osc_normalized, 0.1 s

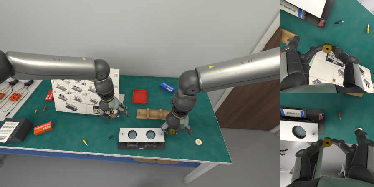R 427 -152 944, 0 0 -100, 15 -99 0, 22, tips 0 -20 145, 23 79 144, 0 20 147, -23 79 144. L 527 149 917, -1 0 -100, -33 94 0, 22, tips 0 20 145, 23 -79 144, 0 -19 146, -23 -86 142. Base. Head 0 48. Camera 135 0 1534, 67 0 -75, 0 -100 0

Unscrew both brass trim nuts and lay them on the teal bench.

[-0.002, -0.036, -0.012, 0.002, 0.000, -0.208, 0.88, 0.000, 0.000, 0.000, 0.000, -0.007, 0.005, 0.000, 0.000, 0.000, 0.000, 0.000, 0.000, 0.015, 0.012, -0.120, -0.001, 0.004, -0.071, 0.88, 0.000, 0.000, 0.000, 0.000, 0.000, 0.000, 0.000, 0.000, 0.000, 0.000, 0.000, 0.000, 0.000, 0.000, 0.000, 0.000, 0.000]
